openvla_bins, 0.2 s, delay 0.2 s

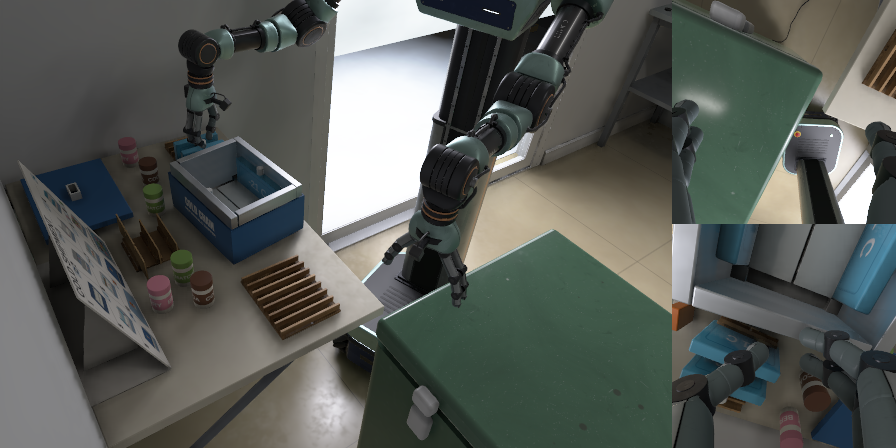R -337 -220 1407, -10 77 63, -41 54 -73, 24, tips 0 -21 146, 12 20 147, -12 20 147. L 158 95 999, -7 75 66, -81 -43 40, 126, tips 0 75 145, 12 -74 147, -12 -74 147. Base. Camera 1806, 7 -75 -66

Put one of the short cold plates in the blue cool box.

123 117 146 122 165 157 48 128 128 128 128 128 128 128 128 128 128 128 128 128 128 128 255 128 128 128 128 128 128 128 128 128 128 128 128
